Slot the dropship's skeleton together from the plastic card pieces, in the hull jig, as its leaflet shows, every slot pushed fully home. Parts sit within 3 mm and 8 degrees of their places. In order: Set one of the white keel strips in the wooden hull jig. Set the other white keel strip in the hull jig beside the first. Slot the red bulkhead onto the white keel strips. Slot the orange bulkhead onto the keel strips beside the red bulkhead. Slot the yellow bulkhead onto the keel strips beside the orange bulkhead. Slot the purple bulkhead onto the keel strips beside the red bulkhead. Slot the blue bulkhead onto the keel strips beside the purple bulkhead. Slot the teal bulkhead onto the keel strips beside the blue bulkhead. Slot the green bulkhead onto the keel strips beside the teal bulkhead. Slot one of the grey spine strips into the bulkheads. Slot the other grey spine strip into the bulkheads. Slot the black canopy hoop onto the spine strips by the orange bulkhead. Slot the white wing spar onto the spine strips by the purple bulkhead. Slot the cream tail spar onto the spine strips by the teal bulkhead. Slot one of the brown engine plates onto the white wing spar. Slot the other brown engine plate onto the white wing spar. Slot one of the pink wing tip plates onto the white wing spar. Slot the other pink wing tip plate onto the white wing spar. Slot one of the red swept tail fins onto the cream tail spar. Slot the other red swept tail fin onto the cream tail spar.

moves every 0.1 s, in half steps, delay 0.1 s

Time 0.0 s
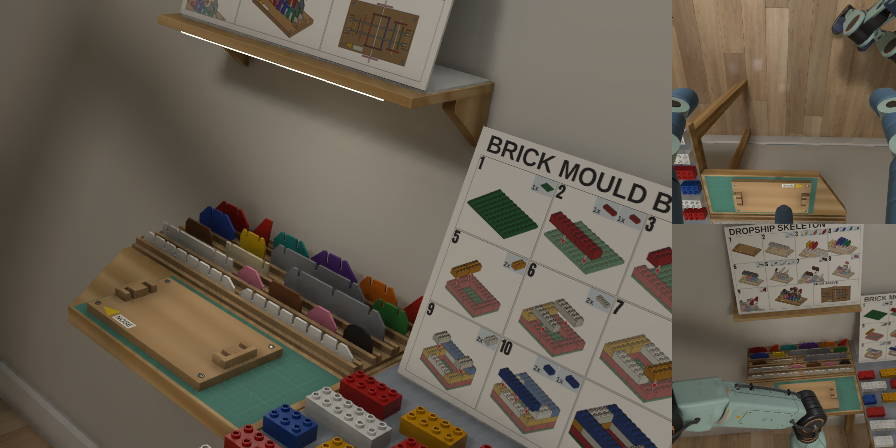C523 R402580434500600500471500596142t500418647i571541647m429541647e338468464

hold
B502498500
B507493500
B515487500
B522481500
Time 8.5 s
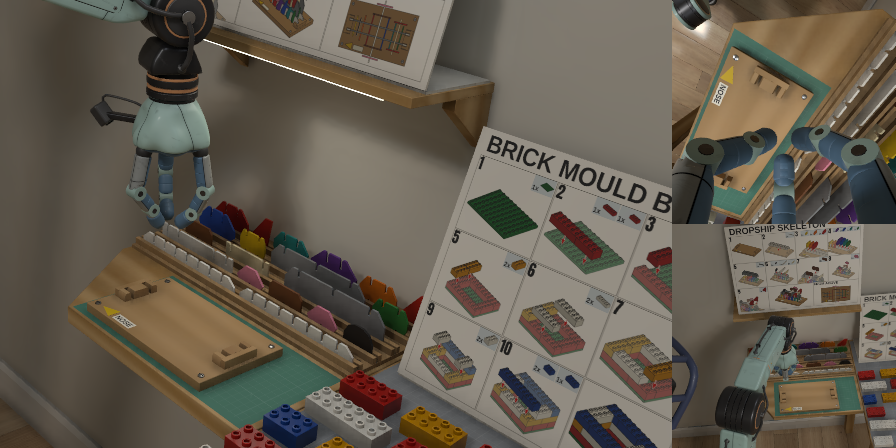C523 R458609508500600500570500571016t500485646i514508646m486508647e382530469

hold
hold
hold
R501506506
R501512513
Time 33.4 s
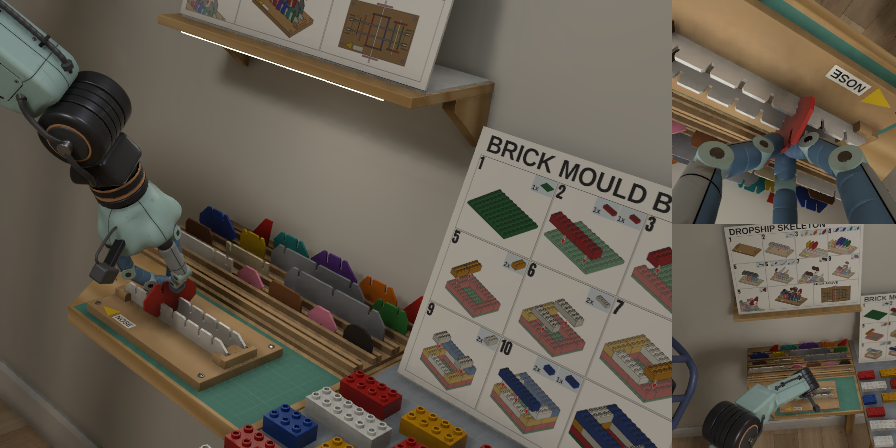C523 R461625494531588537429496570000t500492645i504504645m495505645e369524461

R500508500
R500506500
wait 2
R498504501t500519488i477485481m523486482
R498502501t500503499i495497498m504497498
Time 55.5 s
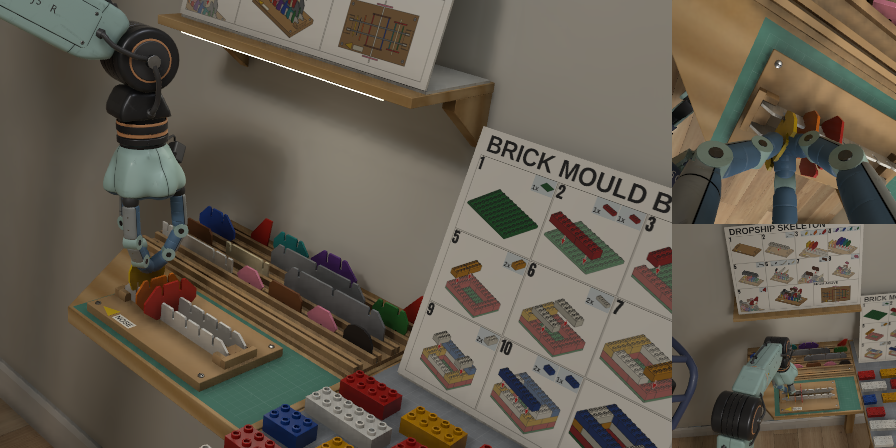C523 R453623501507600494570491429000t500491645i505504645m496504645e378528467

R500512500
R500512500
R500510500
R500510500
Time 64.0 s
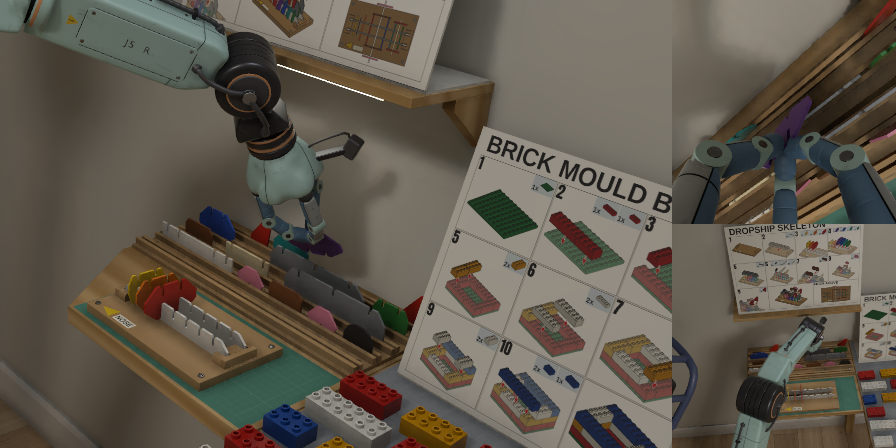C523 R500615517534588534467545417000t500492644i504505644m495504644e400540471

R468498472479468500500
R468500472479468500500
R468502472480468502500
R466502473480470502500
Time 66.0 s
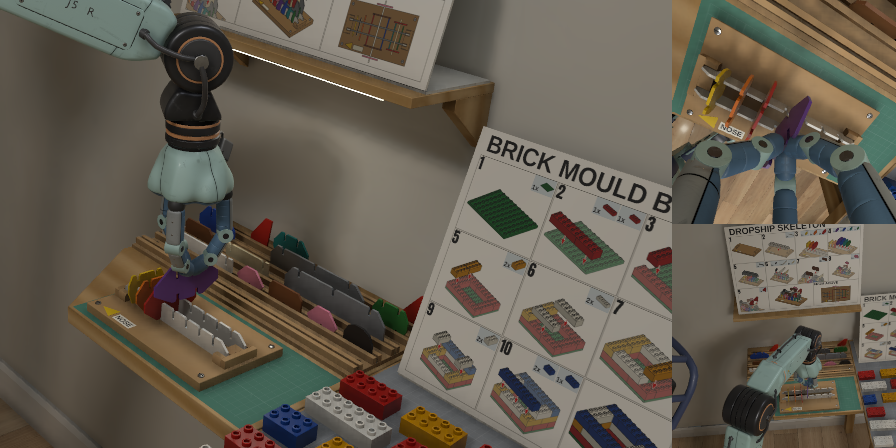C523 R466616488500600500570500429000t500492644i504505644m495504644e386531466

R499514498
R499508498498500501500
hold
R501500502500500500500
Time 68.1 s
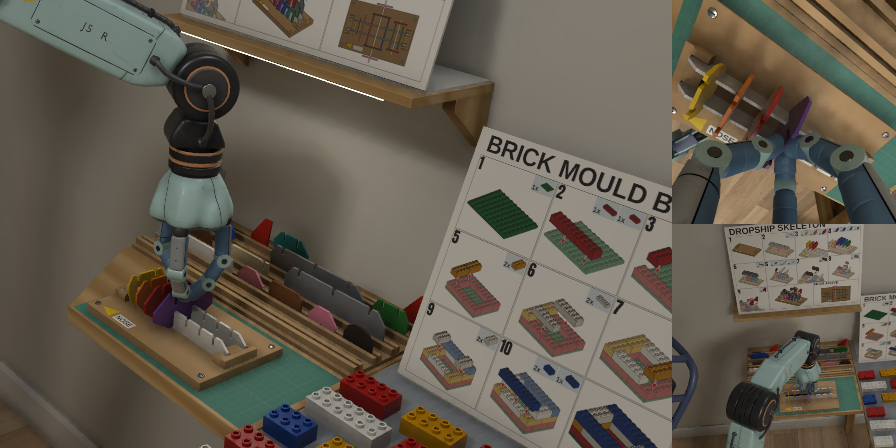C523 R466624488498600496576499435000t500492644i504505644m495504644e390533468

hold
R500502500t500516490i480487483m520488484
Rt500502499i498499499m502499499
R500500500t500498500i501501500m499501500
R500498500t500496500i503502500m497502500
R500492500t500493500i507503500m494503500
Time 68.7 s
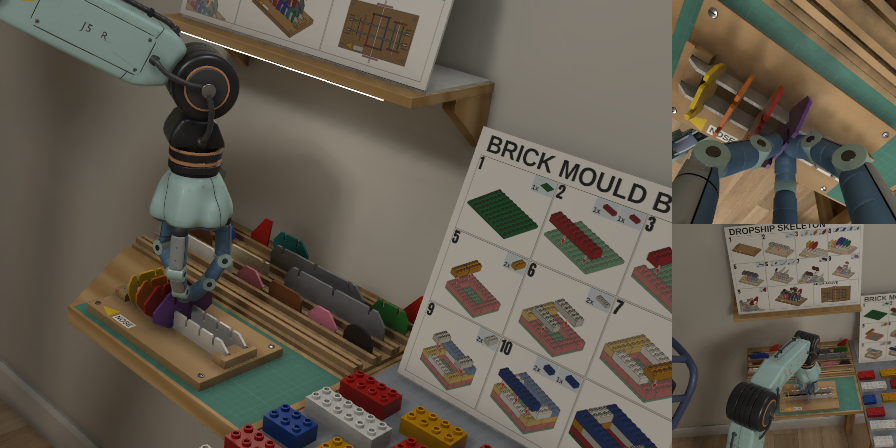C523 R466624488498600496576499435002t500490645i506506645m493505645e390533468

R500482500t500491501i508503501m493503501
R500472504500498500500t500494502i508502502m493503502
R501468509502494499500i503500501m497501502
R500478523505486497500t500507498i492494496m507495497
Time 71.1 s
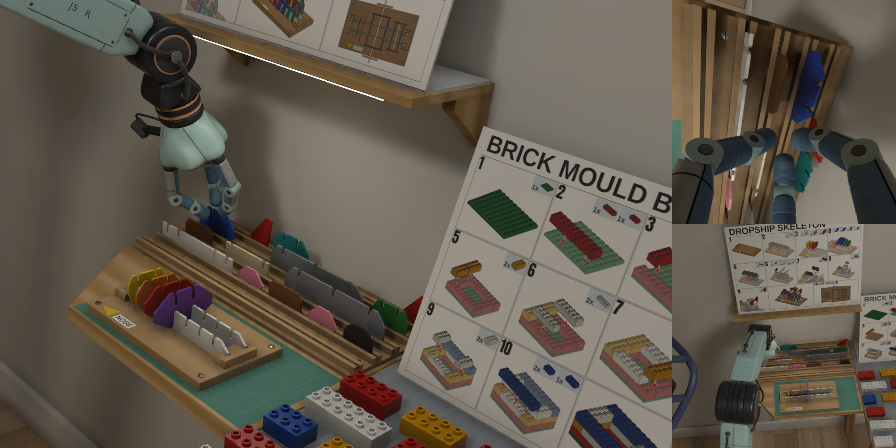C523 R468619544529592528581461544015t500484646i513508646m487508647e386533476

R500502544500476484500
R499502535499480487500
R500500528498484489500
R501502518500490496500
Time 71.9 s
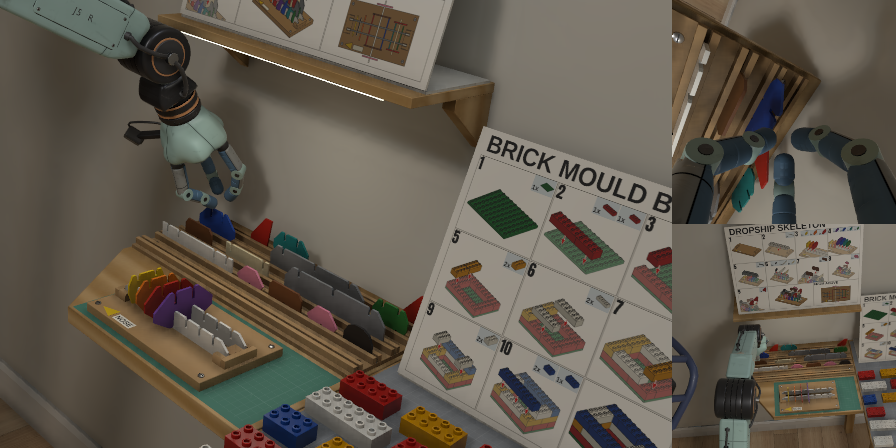C523 R468620557534588534562452562015t500484646i513508646m487508647e388535481

hold
R499506498499500503500
R499514498496500505500
R502522499494500506500
R500524500494500506500
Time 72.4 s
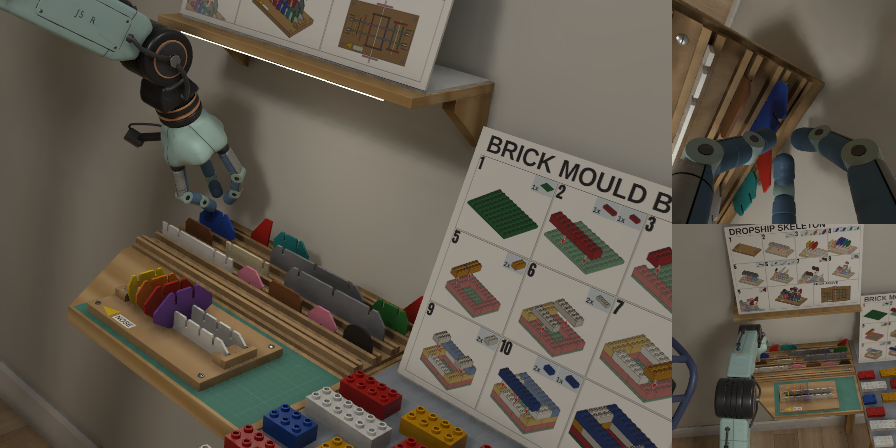C523 R468621556532589533562454563015t500484646i513508646m487508647e388536481

R500522500494500506500
R500516500496500505500
R501508502
hold
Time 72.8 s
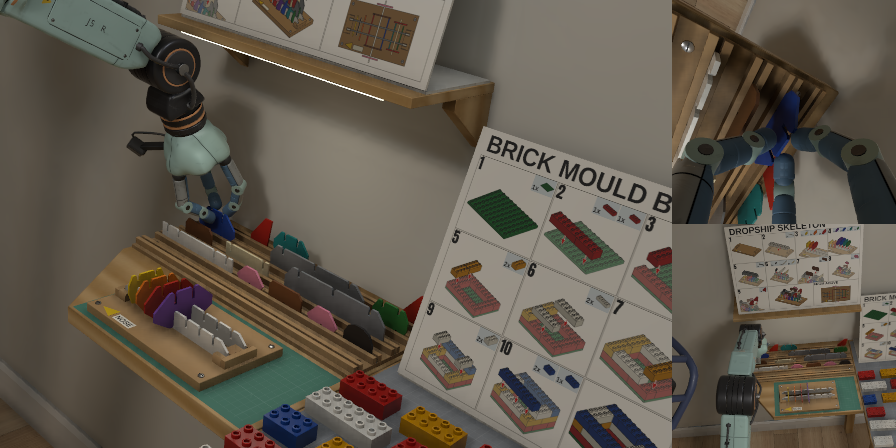C523 R468626556529591529564459565015t500484646i513508646m487508647e391538484

R500500500
Rt500505500i497498500m504497500
hold
Rt500505500i496498500m504497500
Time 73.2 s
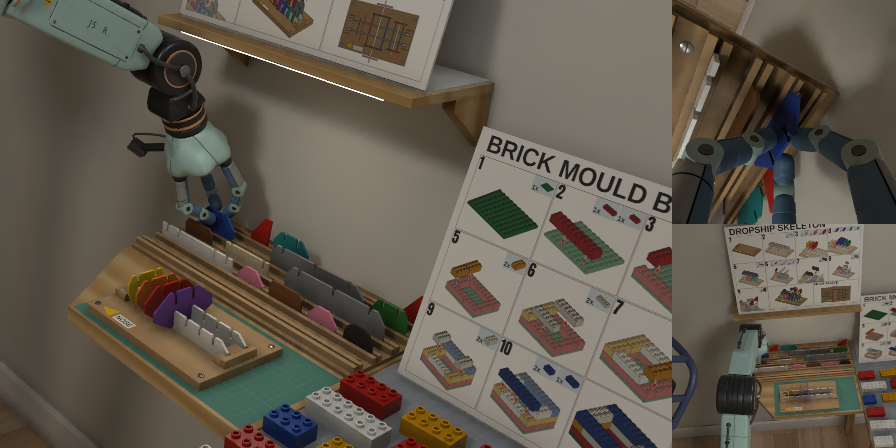C523 R468626556528591529564459565014t500485646i513507646m487507647e391539484

Rt500501500i496498500m505497500
Rt500499500i501500500m505497500
Ri501500500m506497499
Rt500508496i492495495m509495494
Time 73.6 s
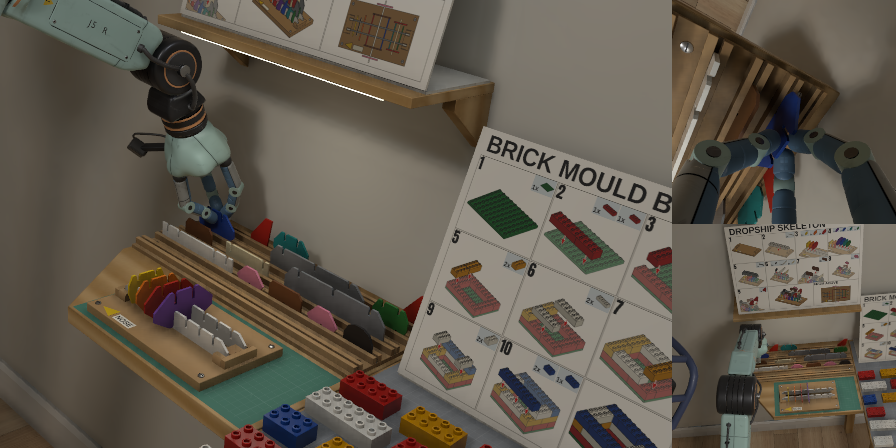C523 R468626556528591529564459565007t500487647i510506647m492505648e391538484

Rt500521488i476486483m523486481
Rt500531479i465480468m533480465
Rt500532477i465480465m534479462
hold
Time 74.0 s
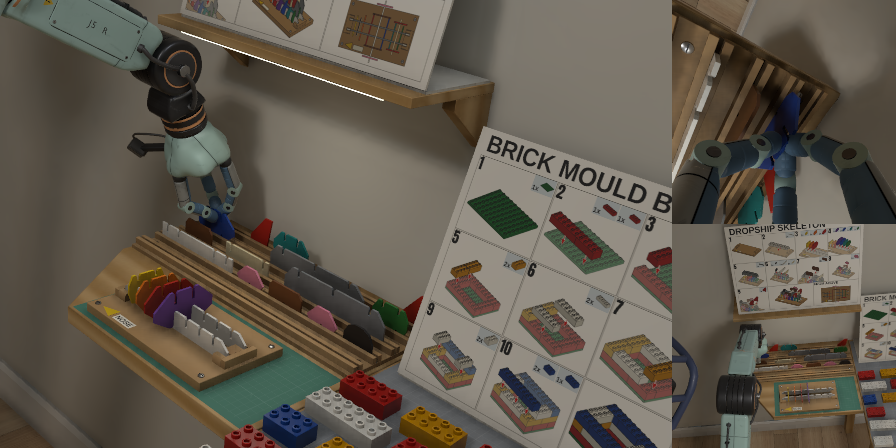C523 R468626556528591529564460565000t500490645i506504644m496504645e391538484

R501494502503500498500
R502488499504500495500
R500482493505496493500
R501476486504490491500
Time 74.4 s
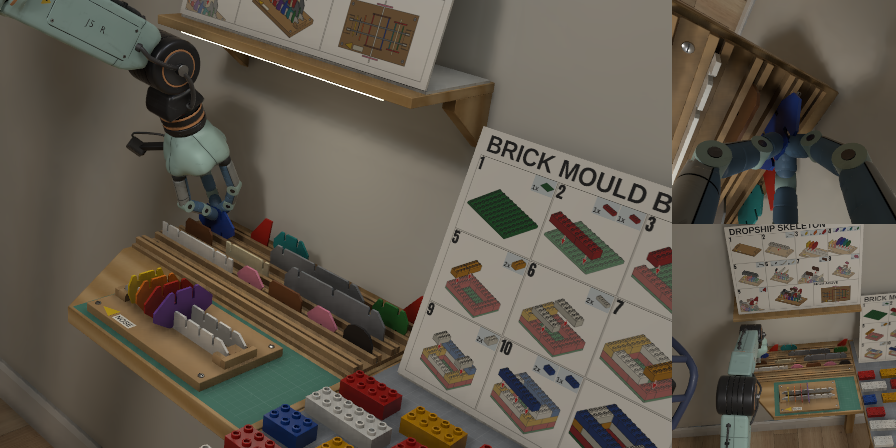C523 R468625556529591530564458564000t500491645i506505644m496504645e390538483

R502472471498484492500m533479464
R501474458491478496500i467481467
R502474448486470499500
R503474445483468498500
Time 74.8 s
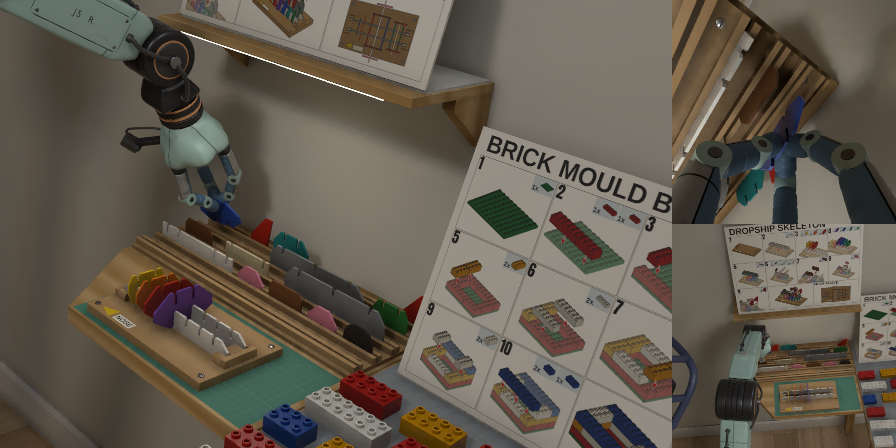C523 R468619549529590532552457574000t500491645i506504644m496504645e387534477

R502480443483466498500
R503486441484466500500
R503490441484466500500
R504492442484464500500
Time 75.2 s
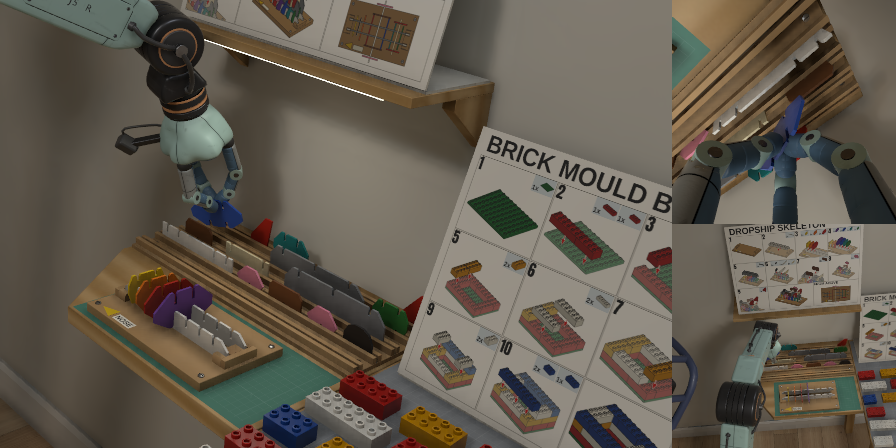C523 R469615538523593528533465588000t500491645i506504644m496504645e386532474

R502492443484464500500
R503490441487464501500
R501490442488464503500
R503492441488464503500
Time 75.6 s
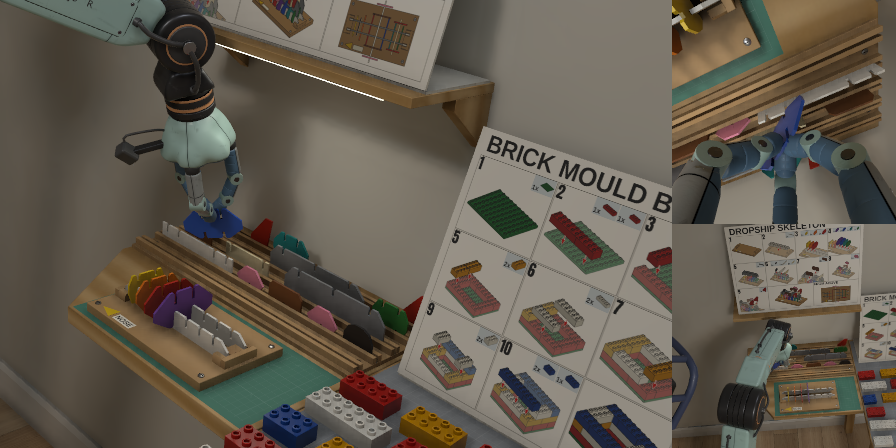C523 R469614525516596523508475597000t500491645i506504644m496504645e385532471

R502492443488464503500
R502492443488462503500
R502492443489464502500
R503492441490464503500
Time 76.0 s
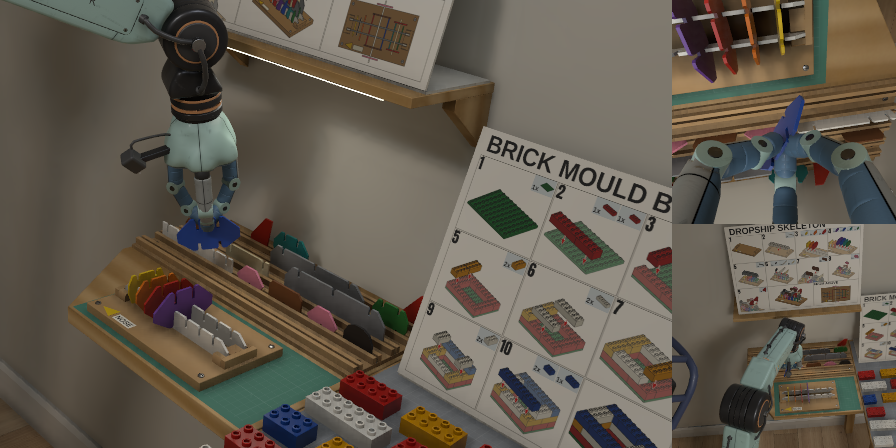C523 R469612512509598518481484597000t500491645i506504644m496504645e386531469

R504492442491464505500
R504494442491462505500
R502494443491462505500
R500498444491464505500
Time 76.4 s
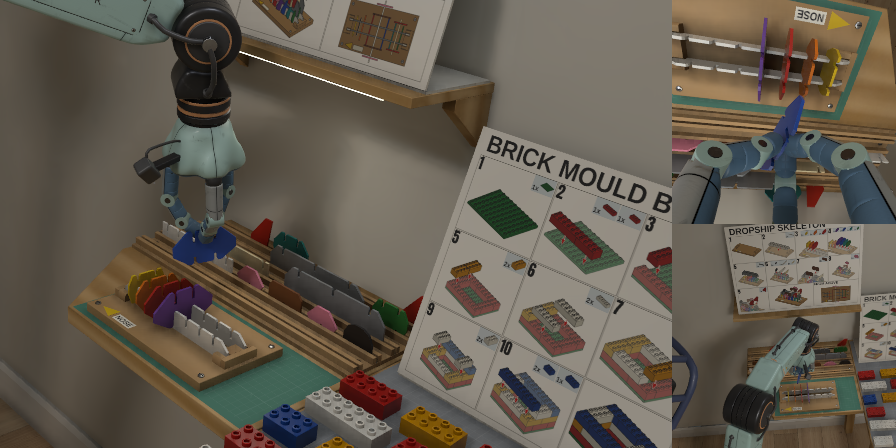C523 R469610499501599514455488589000t500491645i506504644m496504645e387532467

R502510448493466504500
R503520454496470505500
R501530462496476505500
R501536474498484504500
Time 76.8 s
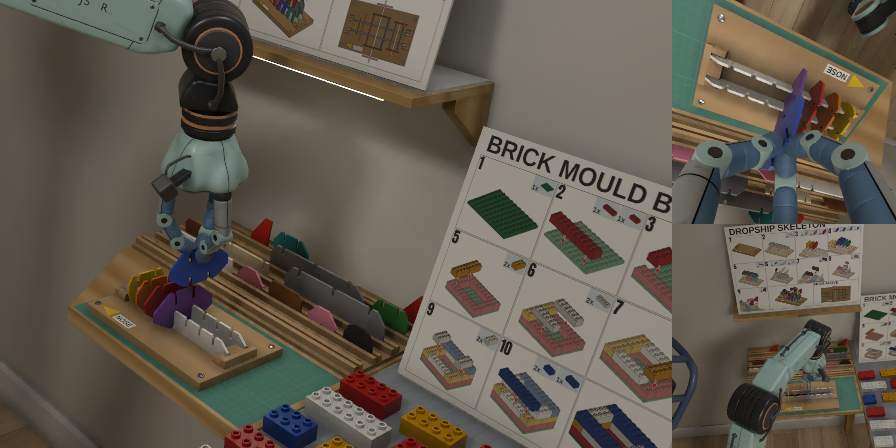C523 R469612487494599508433490574000t500491645i506504644m496504645e391533465

R499532487498492501500
R500524496
hold
hold
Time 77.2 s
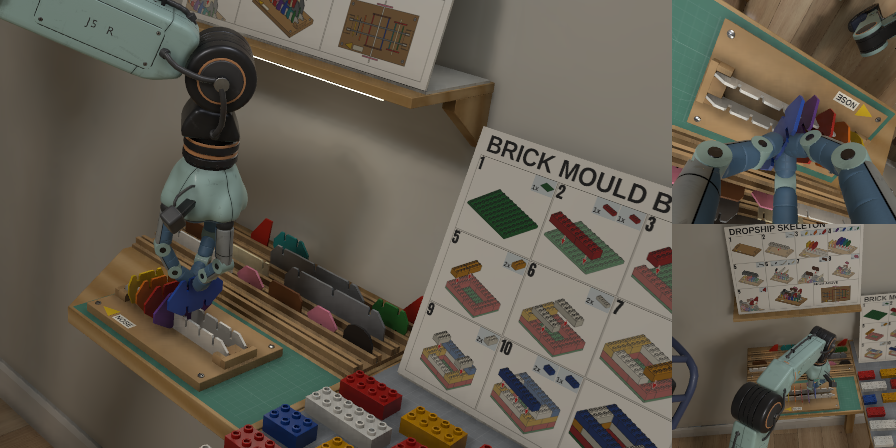C523 R469619484493599507429490570000t500491645i506504644m496504645e392534465

R500500500
hold
R500500500498500501500
R501502502496502500500
R502506503493504500500
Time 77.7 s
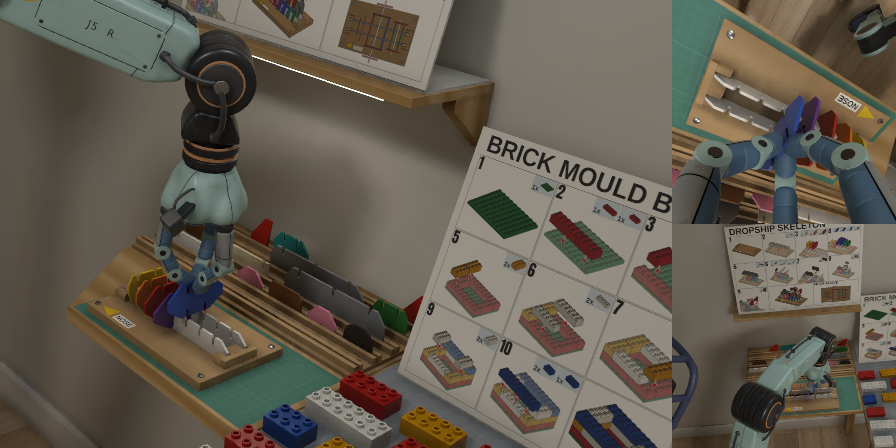C523 R469619484493600507430490570000t500491645i506504644m496504645e392534465

R502508503
R501510502
R499512498498500501500
R499512498
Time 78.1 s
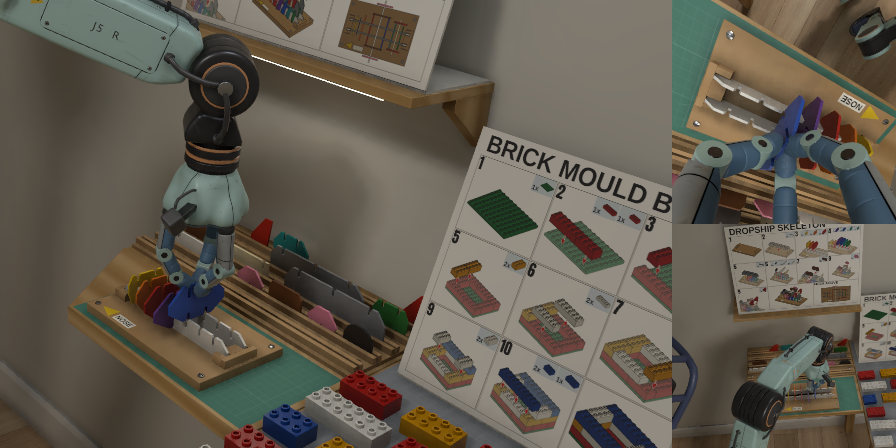C523 R470620485493600503431492572000t500491645i506504644m496504645e393535466

R500510500
R500510500
R500512500
R500512500
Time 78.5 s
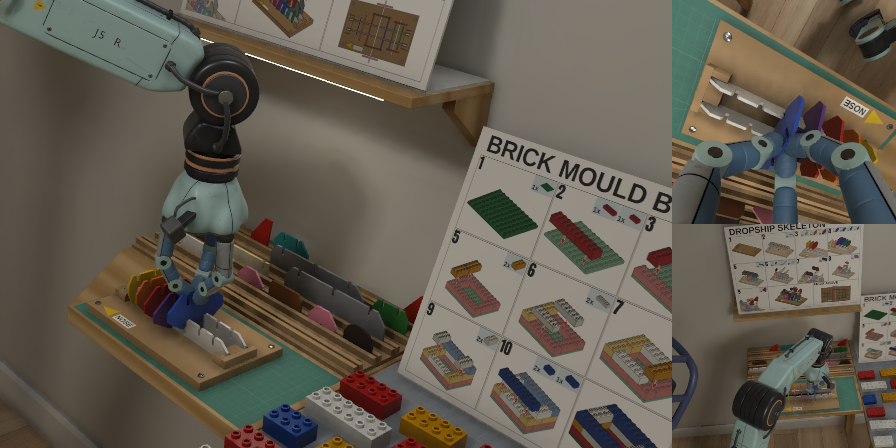C523 R470623485492600503431493572000t500491645i506504644m496504645e394535466

R500512500
R500510500
R500508500
hold
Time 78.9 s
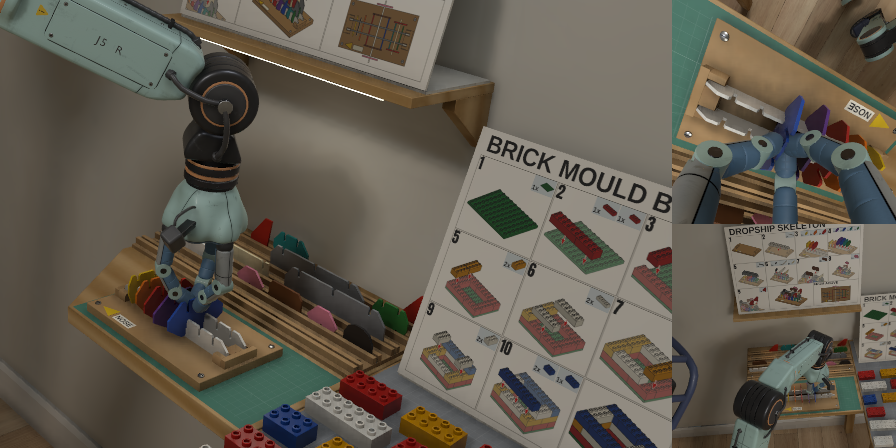C523 R470625485492600503431493572000t500491645i506504644m496504645e394536466

hold
R500502500t500518489i479488484m521487483
Rt500502499i498499499m502498499
R500500500t500498500i501501500m499501500
R500498500t500497500i503502500m497502500
R500492500t500494500i505502500m492504500
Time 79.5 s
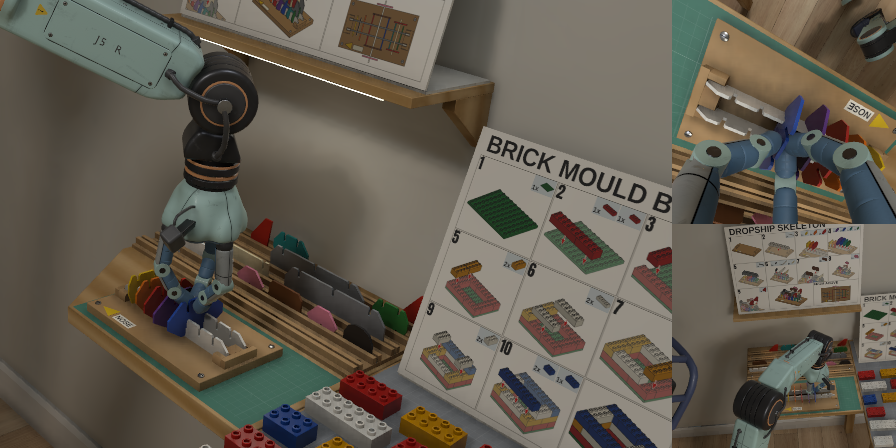C523 R470625485492600503431493572002t500489646i507505645m495505646e394536466

R500482500t500493500i506503501m492504500
R501472502i506503502m492503501
R503466505500504500500t500500501i502501502m497500501
R507476517502514496500
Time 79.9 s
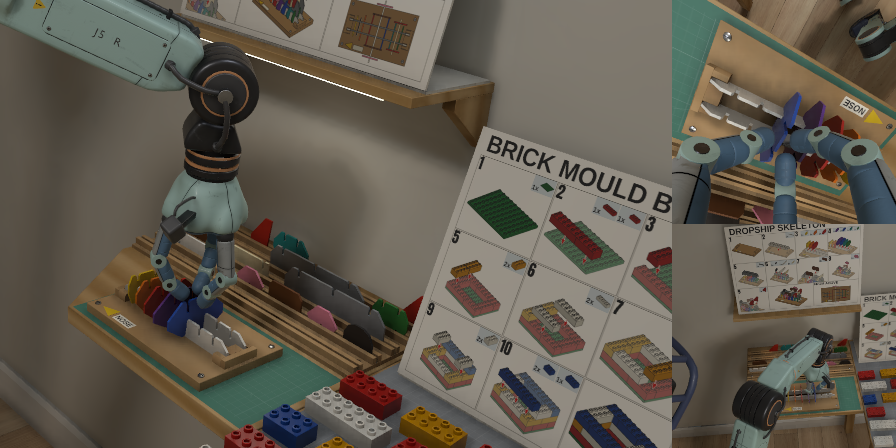C523 R470620485493600503431493572018t500481646i514508646m486509646e393535466

R512492528506522494500
R514498536507528492500
R517500541508532491500
R518500543509534492500i501500500
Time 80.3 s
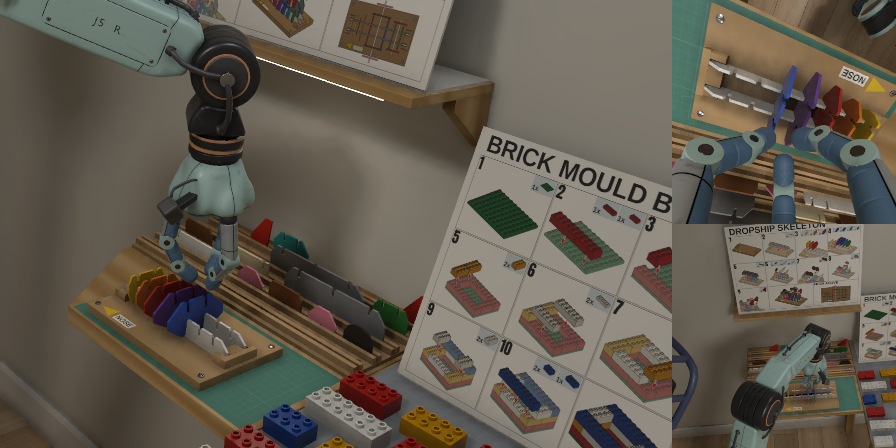C523 R472618490497600507442493581016t500484647i513508647m486508646e393535467

R517500541511534491500
R517500541511534491500
R517500541512534493500
R518504543513534495500
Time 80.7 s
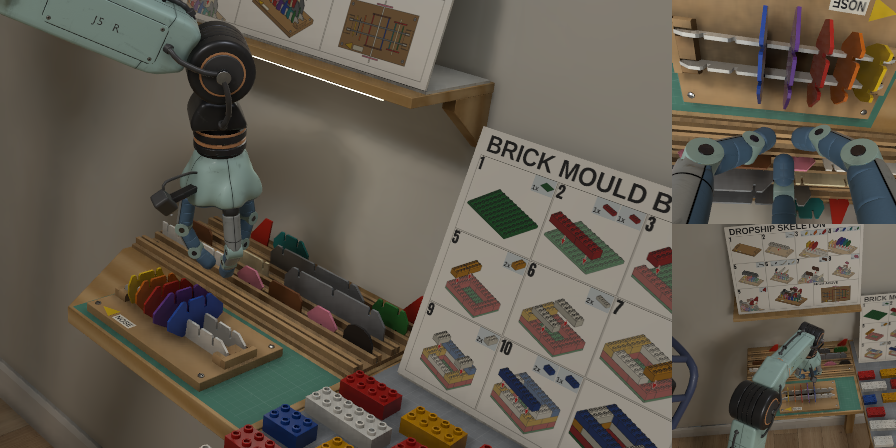C523 R476618500506599513464490593016t500484647i514508647m486508646e392535468

R518504543513534495500
R518502543515534494500
R518502543516534495500
R517502541516532495500
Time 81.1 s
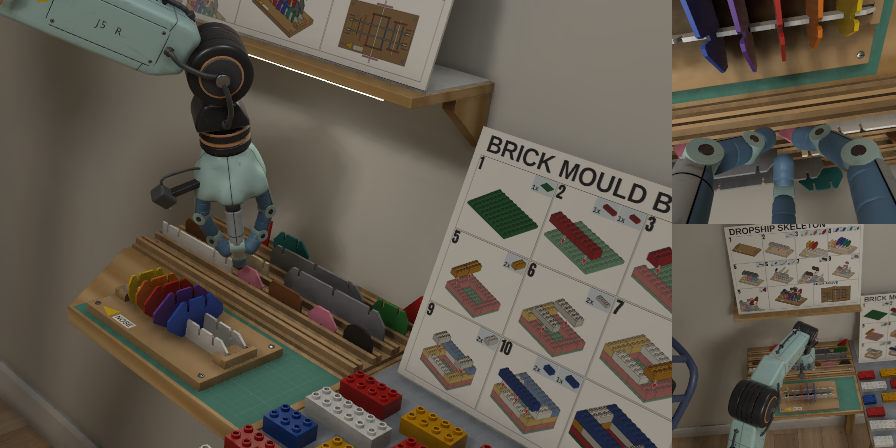C523 R480619509515597521488481598016t500484647i514508647m486508646e393535470

R517502541516532495500
R518502543519532496500
R520502542520532498500
R517502541518532499500
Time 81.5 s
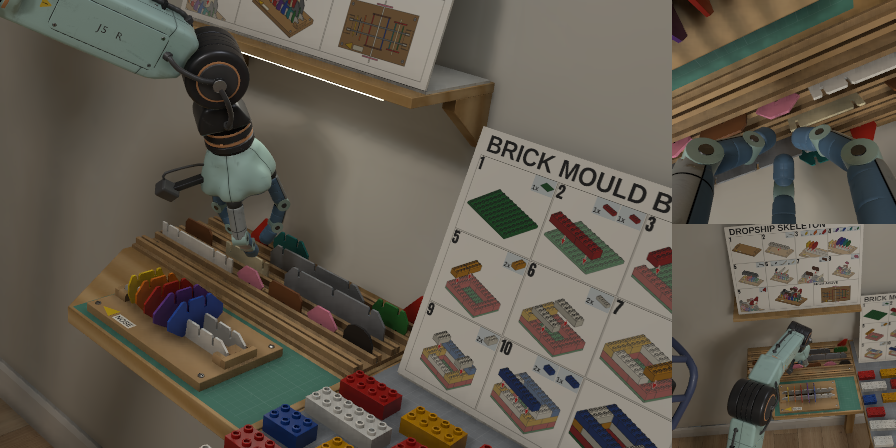C523 R485619520524593528514468594016t500484647i514508647m486508646e393536472

R518502543520532498500
R518502543520532498500
R517502541521530500500
R518502543522528501500
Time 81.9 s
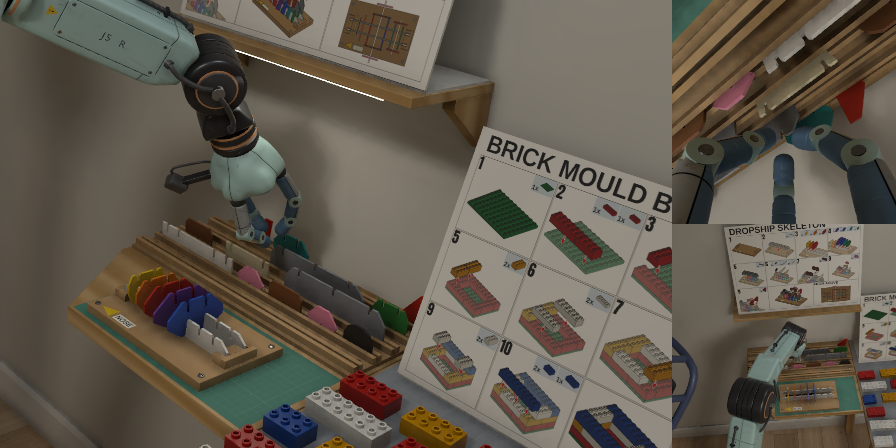C523 R489619528531589534533457584016t500484647i514508647m486508646e394537473

R517502541522528501500
R515502538521526500500
R512502532519522501500
R512502525514518501500
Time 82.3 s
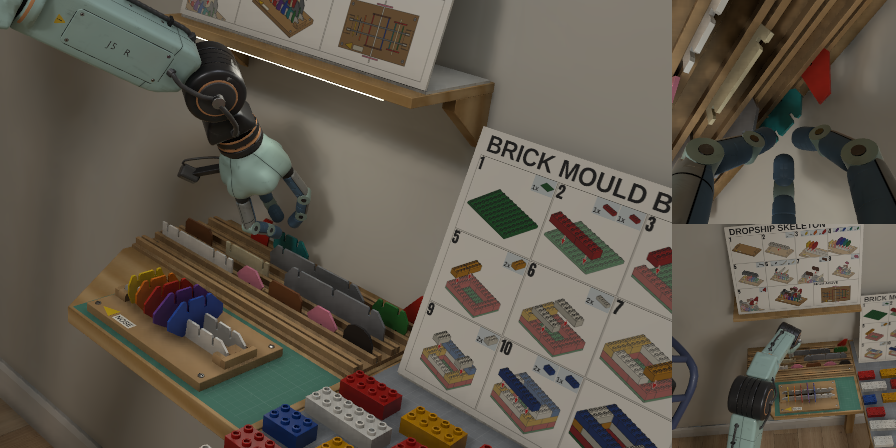C523 R493620538539583540551444565016t500484647i514508647m486508646e396539476

R509502520510514501500
R505502513505508501500
R503504505501502502500
R500502500499500503500
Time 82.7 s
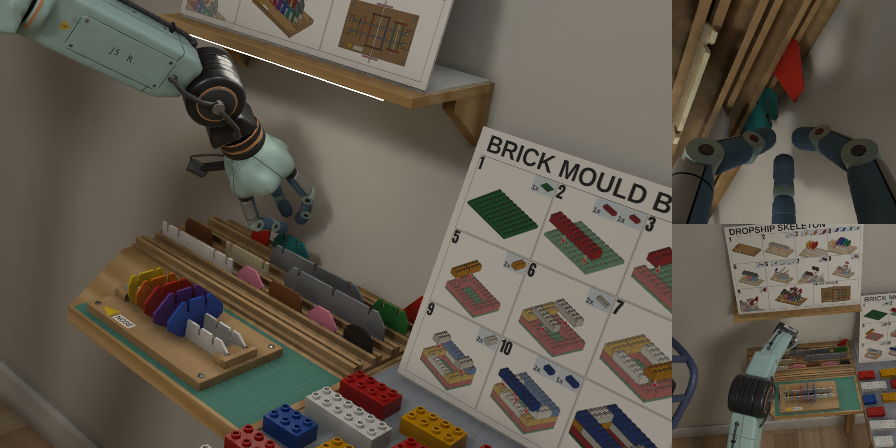C523 R494620542542581542557441557016t500484647i514508647m486508646e397540477

R500500500
R500500500
hold
hold
R500504500498500501500
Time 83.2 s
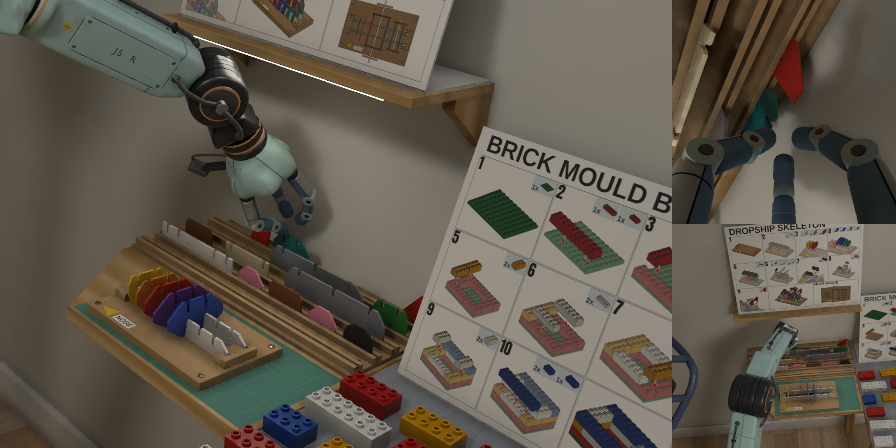C523 R495620542541581542558442557016t500484647i514508647m486508646e397541477

R501510502498500504500
R499516503496500505500
R501520502492500507500
R501520502492498507500
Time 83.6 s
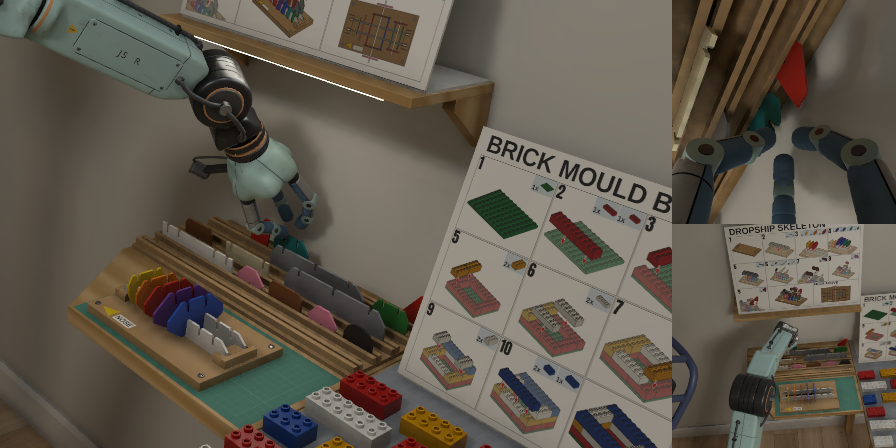C523 R494623542539583539559445559016t500484647i514508647m486508646e399542479

R501518502492498507500
R500514500494500506500
R500508500
R500506500498500501500
